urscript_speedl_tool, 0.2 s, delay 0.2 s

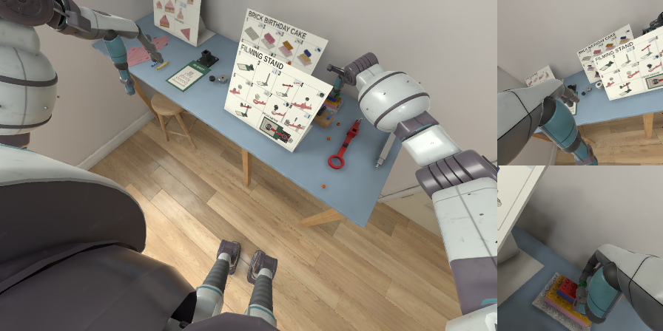R 429 614 685, -5 99 9, 50 -6 87, 2, tips 24 41 132, 27 72 135, 9 56 79. L -306 331 448, 0 100 0, -31 0 -95, 119, tips 21 14 152, 30 -130 154, 6 -130 154. Base. Camera 678, 0 91 41, 100 0 0

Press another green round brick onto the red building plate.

speedl(in_tool([-0.001, 0.000, 0.011, 0.00, 0.00, 0.00]), a=5) # right
rq_move(255) # right
set_thumb([0.000, 0.000, 0.000]) # right
set_index([0.000, 0.000, 0.000]) # right
set_middle([0.000, 0.000, 0.000]) # right
speedl(in_tool([0.000, 0.000, 0.000, 0.00, 0.00, 0.00]), a=5) # left
rq_move(0) # left
set_thumb([0.000, 0.000, 0.000]) # left
set_index([0.000, 0.000, 0.000]) # left
set_middle([0.000, 0.000, 0.000]) # left
set_base([0.000, 0.000, 0.00])
